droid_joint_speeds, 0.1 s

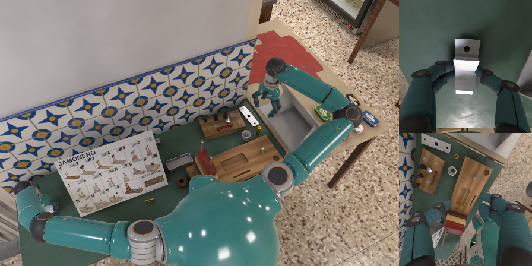R joints 104 103 -76 111 -67 99 7, 359 -398 347, 0 1 -100, -90 -43 -1, 52, tips 0 -35 145, 12 34 146, -12 34 146. L joints 68 76 -92 51 -66 63 -111, 455 611 26, -1 1 -100, -9 -100 -1, 32, tips 0 25 145, 12 -24 146, -12 -24 146. Torso joints 482. Base. Camera -273 183 1336, 52 -23 -82, -41 -91 -1

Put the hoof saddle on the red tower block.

[0.03, 0.01, 0.02, 0.00, 0.01, 0.02, 0.01, 0.59, 0.000, 0.000, 0.000, 0.000, 0.000, 0.000, 0.000, 0.000, 0.000, 0.64, 0.41, -0.33, 0.42, 0.03, 0.30, 0.14, 0.86, 0.000, 0.000, 0.000, 0.000, 0.000, 0.000, 0.000, 0.000, 0.000, -0.006, 0.000, 0.000, 0.00]
